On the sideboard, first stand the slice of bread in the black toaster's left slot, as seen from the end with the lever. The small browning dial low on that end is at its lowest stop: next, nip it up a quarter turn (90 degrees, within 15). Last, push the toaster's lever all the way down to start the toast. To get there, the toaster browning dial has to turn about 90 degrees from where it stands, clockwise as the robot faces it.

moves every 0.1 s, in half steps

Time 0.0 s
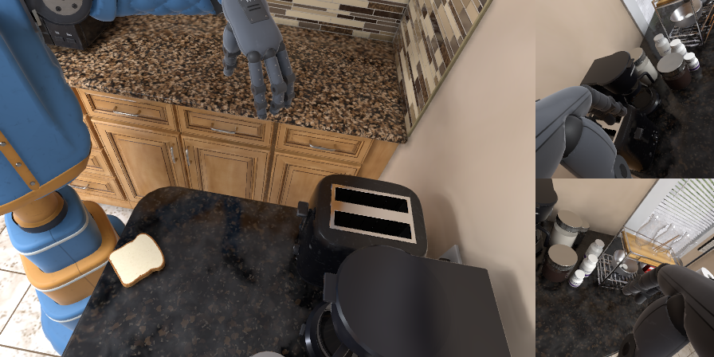C552 R428572287500600500558500419096t517487622i529606624m506607625r482607621e349536263 L498583358500600500441500581096t517513622i529394623m506393625r482393621e480582440

R496498500 L496496500
L496498500
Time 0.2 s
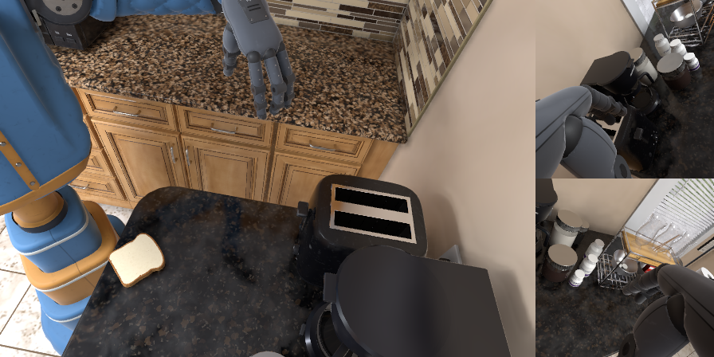C552 R428572287500600500558500419096t517487622i529606624m506607625r482607621e349536263 L498583358500600500441500581096t517513622i529394623m506393625r482393621e480582440

Re503498499 Le498500499
hold
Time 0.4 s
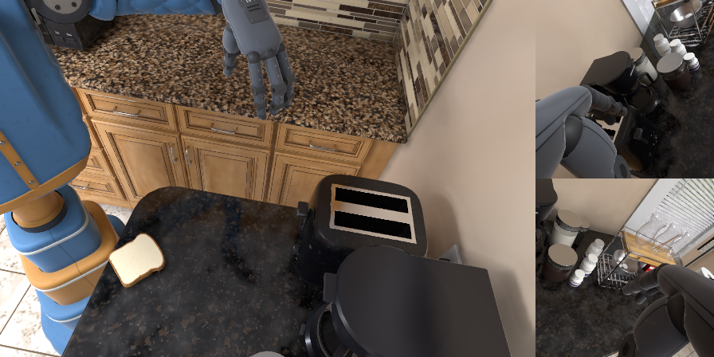C552 R428571287500600500558500419096t517487622i529606624m506607625r482607621e349536263 L498583358500600500442500581096t517513622i529394623m506393625r482393621e480582440

Re501490498 L497498501e496500500
R496502500e502488496 Le493500501
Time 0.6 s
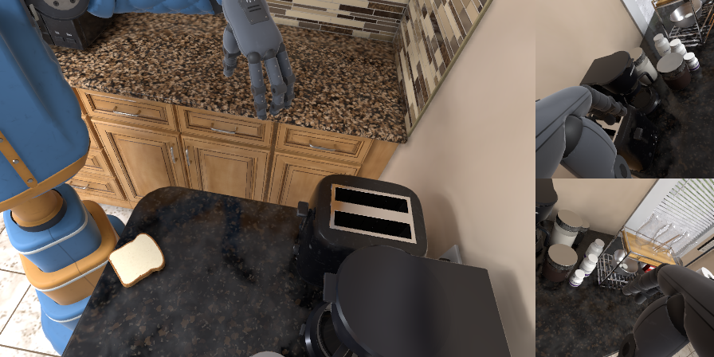C552 R429571287500600500559500419096t517487622i529606624m506607625r482607621e349535263 L498584358500600500441500581096t517513622i529394623m506393625r482393621e480582440

Re502484496 Le491498500
Re502484496 Le488498501
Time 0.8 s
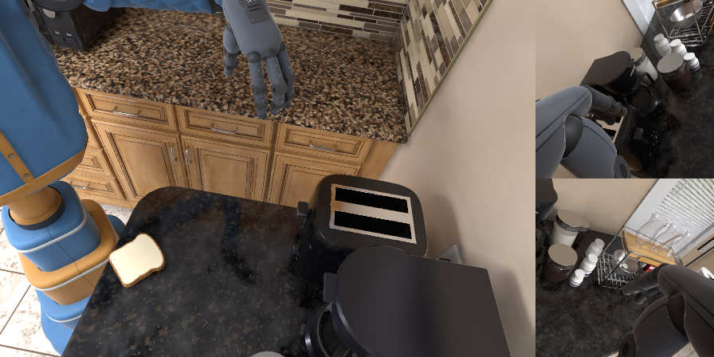C552 R428572287500600500558500419096t517487622i529606623m506607625r482607621e349533262 L498584358500600500441500581096t517513622i529394623m506393625r482393621e479582440

Re502482496 Le488496503
Re503482495 Le486496502
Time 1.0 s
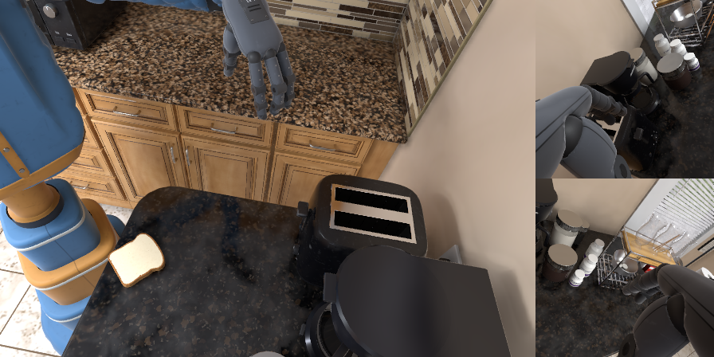C552 R428572287500600500559500419096t517487622i529606623m506607625r482607621e349531262 L498584358500600500441500581096t517513622i529394623m506393625r482393621e477581440

Re504482495 Le484494501
Re504480497 Le483492503
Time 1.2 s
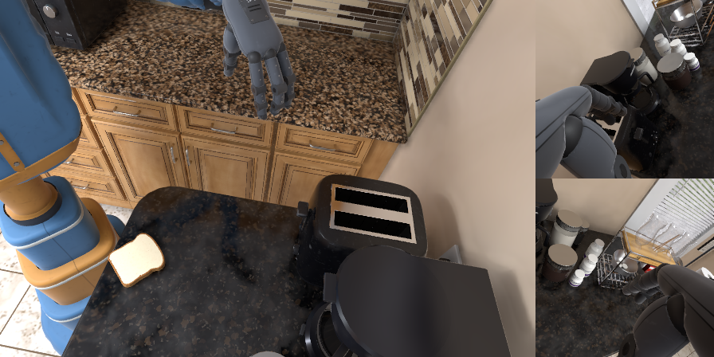C552 R428572287500600500559500419096t517487622i529606623m506607625r482607621e350529261 L498584358500600500441500581096t517513622i529394623m506393625r482393621e476581440

R497498501e504480497 Le482490505
Re504482497 Le482488505
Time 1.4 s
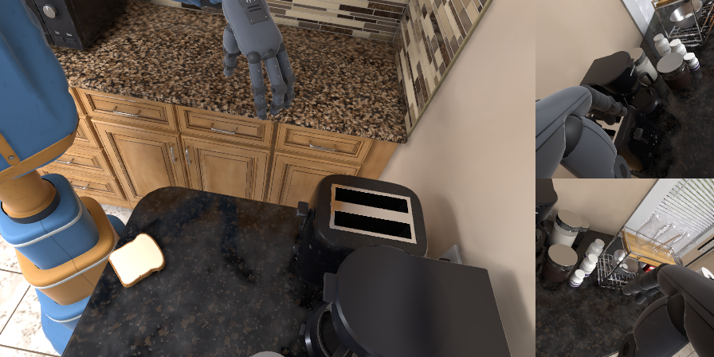C552 R429572287500600500558500419096t517487622i529606623m506607625r482607621e350526261 L498584358500600500441500581096t517513622i529394623m506393625r482393621e474580441

Re504482497 Le485488504
R495498502e501484498 Le487490505
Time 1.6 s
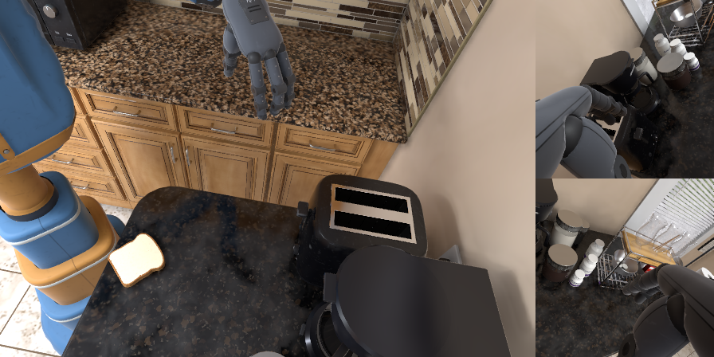C552 R429572287500600500559500419096t517487622i529606623m506607625r482607621e350524260 L498584358500600500442500581096t517513622i529394623m506393625r482393621e472579441

Re501488498 Le488490503
R496494500e503490499 L495496502e490490502
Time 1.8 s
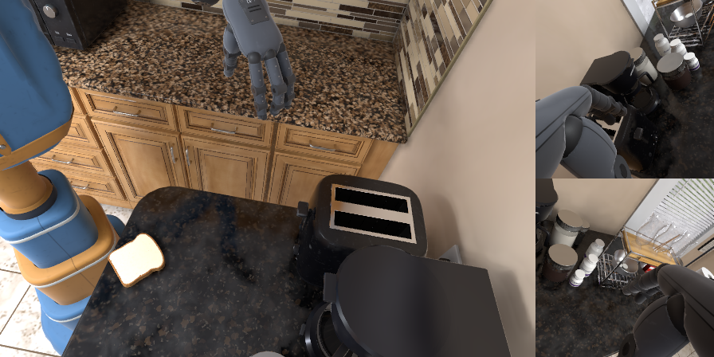C552 R428572287500600500559500419096t517487622i529606623m506607625r482607621e350523260 L498584358500600500441500581096t517513622i529394623m506393625r482393621e470578442

Re503492499 L495494502e493492501
hold
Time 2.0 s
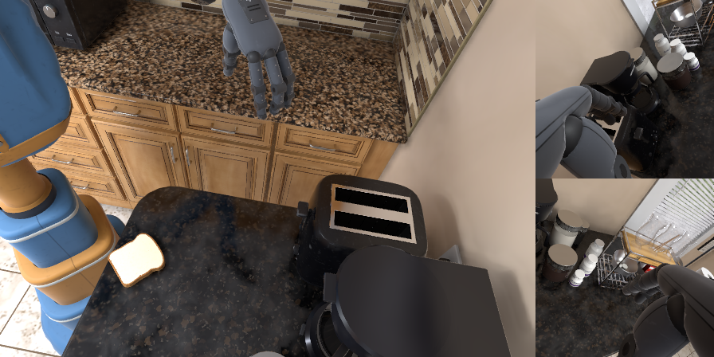C552 R428571287500600500559500419096t517487622i529606623m506607625r482607621e350522260 L498583358500600500441500581096t517513622i529394623m506393625r482393621e469577442

hold
hold
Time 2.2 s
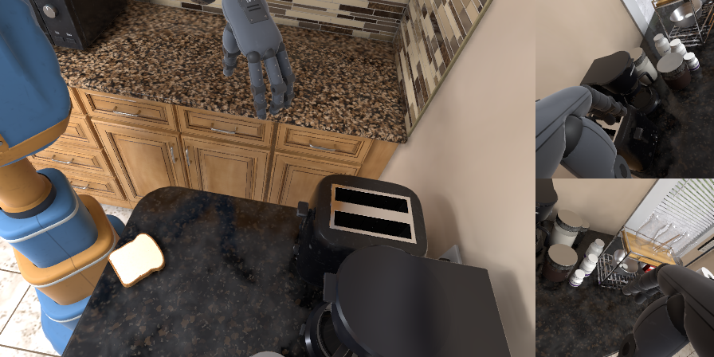C552 R428572287500600500559500419096t517487622i529606623m506607625r482607621e350522260 L498584358500600500441500581096t517513622i529394623m506393625r482393621e469577442

hold
L485512490
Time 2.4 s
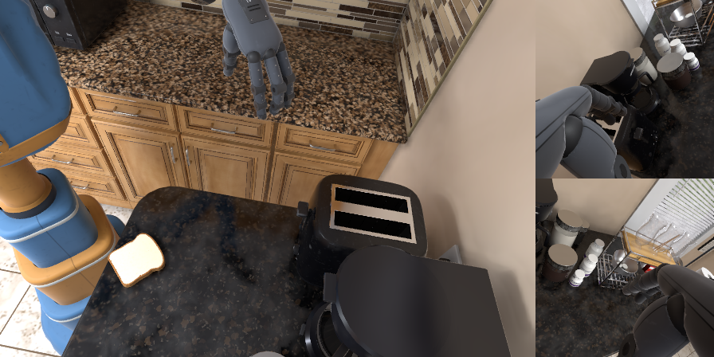C552 R428572287500600500559500419096t517487622i529606623m506607625r482607621e350522260 L498584358500600500441500581096t517513622i529394623m506393625r482393621e469577442

L468532478502500501500
L455552469503500504500
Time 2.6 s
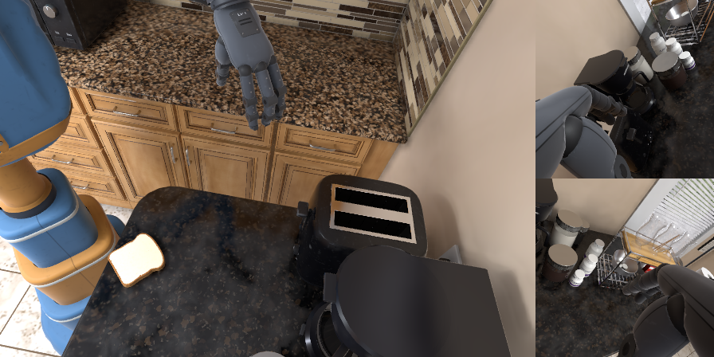C552 R428571287500600500559500419096t517487622i529606623m506607625r482607621e350522260 L494589355499600501441498581096t517513622i529394623m506393625r482393621e469578442

L445562462503502504500
L440568460503502504500
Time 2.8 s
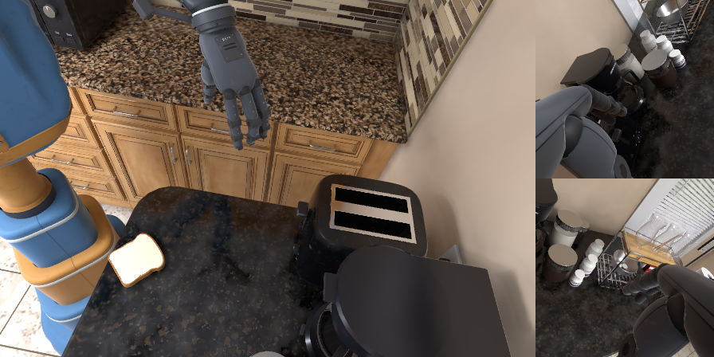C552 R428571287500600500559500419096t517487622i529606623m506607625r482607621e350522260 L488597351497600503442496582096t517513622i529394623m506393625r482393621e468579441

L440570458503500504500
L440572458503500504500
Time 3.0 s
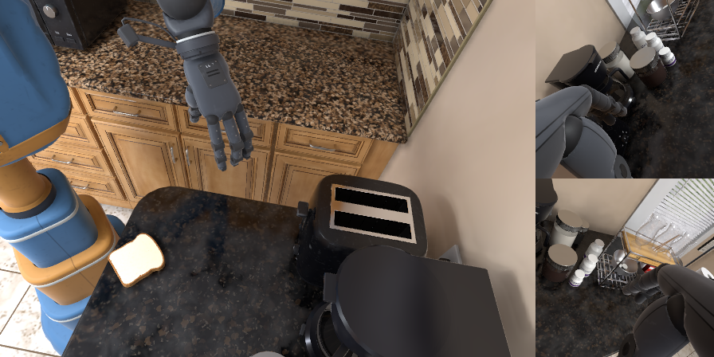C552 R428571287500600500559500419096t517487622i529606623m506607625r482607621e350522260 L482605346496600504442494581096t517513622i529394623m506393625r482393621e468582438

L439572457505500504500
L439570457504500506500
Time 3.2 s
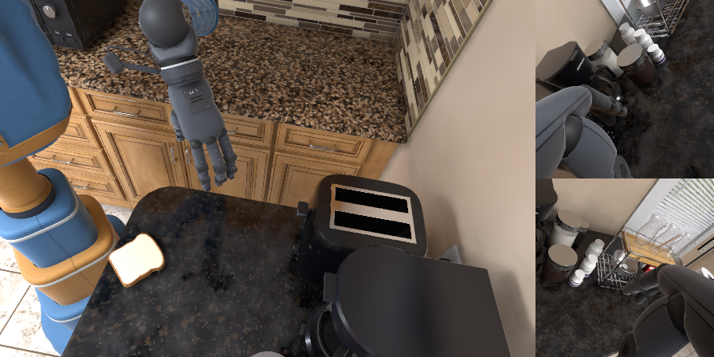C552 R428571287500600500559500419096t517487622i529606623m506607625r482607621e350522260 L475613342494600506442492581096t517513622i529394623m506393625r482393621e467586434

L440570458502502505500
L438572459503502504500
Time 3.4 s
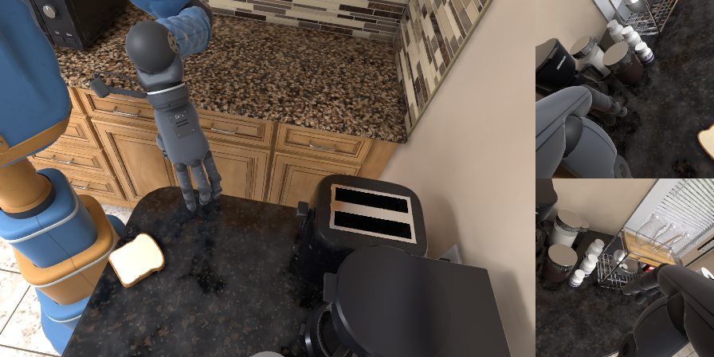C552 R428571287500600500559500419096t517487622i529606623m506607625r482607621e350522260 L469621337492599507443490581096t517513622i529394623m506393625r482393621e464592430

L438572459503500504500
L440570458503500504500
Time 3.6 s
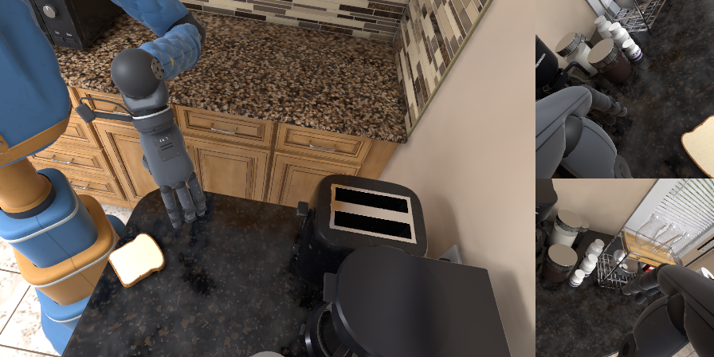C552 R428571287500600500559500419096t517487622i529606623m506607625r482607621e350522260 L462630333491599508443488581096t517513622i529394623m506393625r482393621e460598425

L442570459503502504500
L446568460503502504500
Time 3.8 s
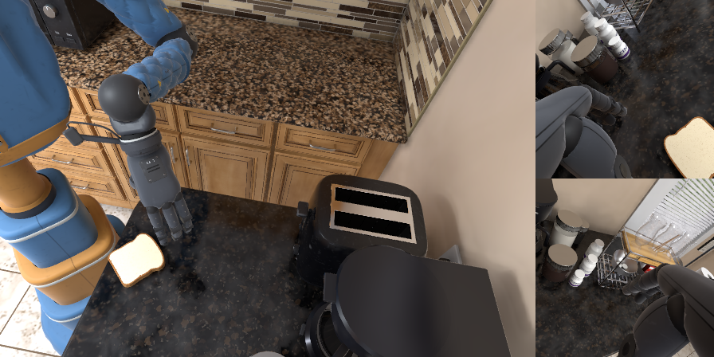C552 R428571287500600500559500419096t517487622i529606623m506607625r482607621e350522260 L456638328489599510444486582096t517513622i529394623m506393625r482393621e456603421

L447566463503500504500
L450564467501500503500
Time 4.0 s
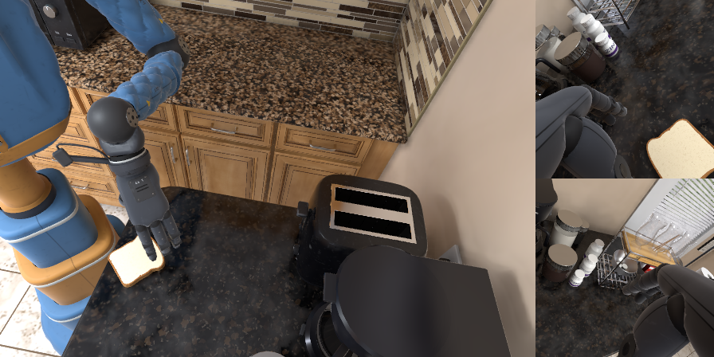C552 R428571287500600500559500419096t517487622i529606623m506607625r482607621e351522260 L450645324488599511444484581096t517513622i529394623m506393625r482393621e451607417

L453562468501500503500
L458560473
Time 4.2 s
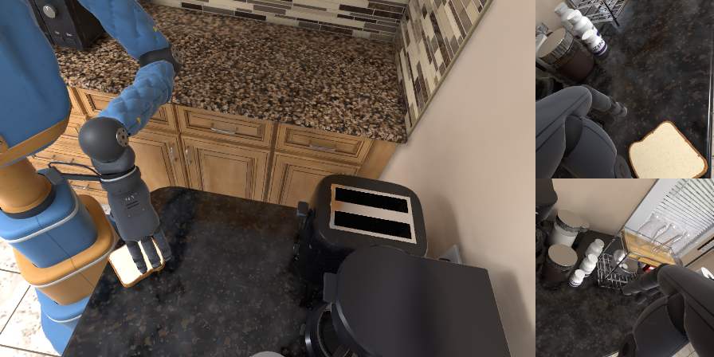C552 R428571287500600500559500419096t517487622i529606623m506607625r482607621e351522260 L446652321487598512444483581096t517513622i529394623m506393625r482393621e447610413

L463556475
L471548482
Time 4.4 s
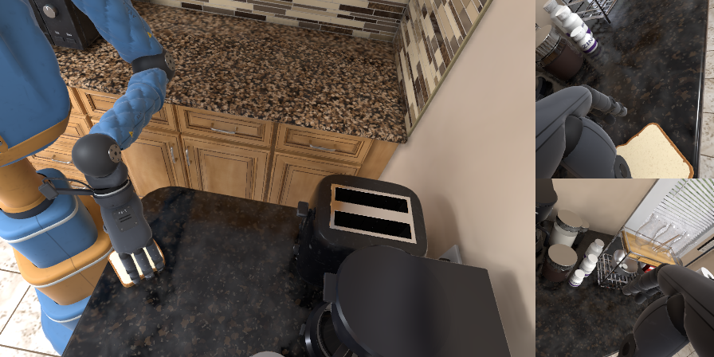C552 R428571287500600500559500419096t517487622i529606623m506607625r482607621e351522260 L442659318487598512444483581096t517513622i529394623m506393625r482393621e443612411

L479534488
L487516494
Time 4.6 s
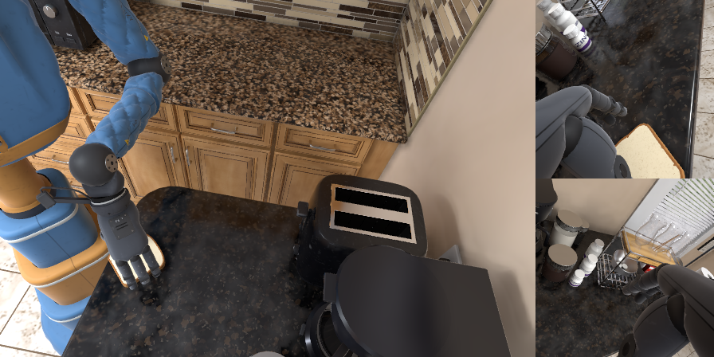C552 R428571287500600500559500419096t517487622i529606623m506607625r482607621e351522260 L440662317487598512444483581096t517513622i529394623m506393625r482393621e441613410

hold
L499498502
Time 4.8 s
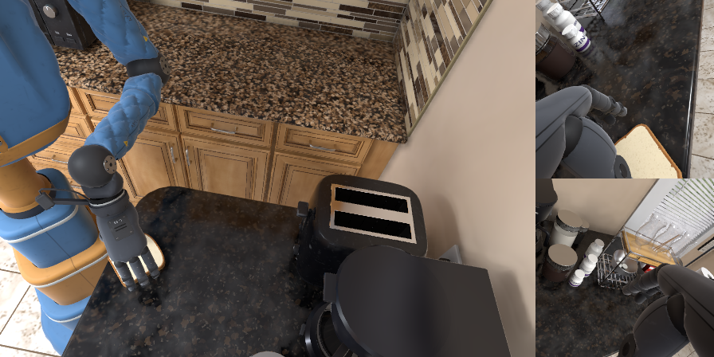C552 R428571287500600500559500419096t517487622i529606623m506607625r482607621e351522260 L440662317487598512444483581096t517513622i529394623m506393625r482393621e441614409

hold
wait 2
L497496501
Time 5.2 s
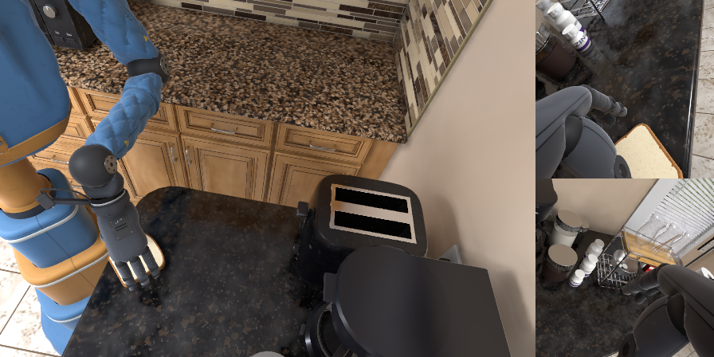C552 R428571287500600500559500419096t517487622i529606623m506607625r482607621e351522260 L440662317487598512444483581096t517513622i529394623m506393625r482393621e441614410

L497494501
hold
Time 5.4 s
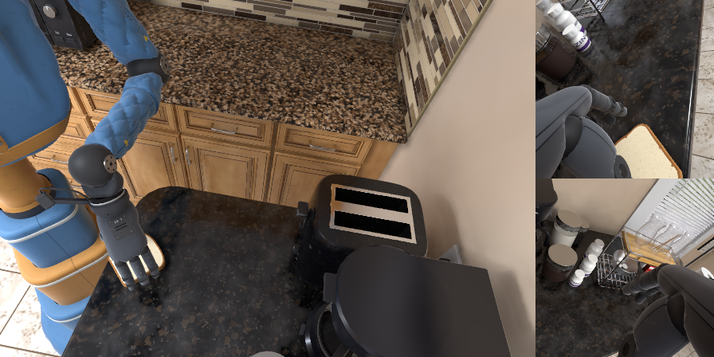C552 R428571287500600500559500419096t517487622i529606623m506607625r482607621e350522260 L440662317487598512444483581096t517513622i529394623m506393625r482393621e441614410

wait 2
L497500501
L498504504
